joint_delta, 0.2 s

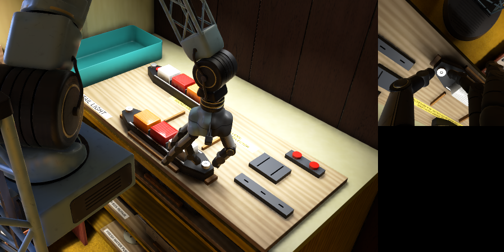R joints -33 49 -48 137 82 35 155, 480 -71 84, 0 0 -100, -53 85 0, 30, tips 0 -27 176, 30 109 169, 0 26 178, -30 104 172. Torso joints 638. Base. Camera -222 -559 827, 63 50 -60, 64 -76 4

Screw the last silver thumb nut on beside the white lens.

R486470478504446501476503t500498500i500511492m500502500r500517488 B500500500
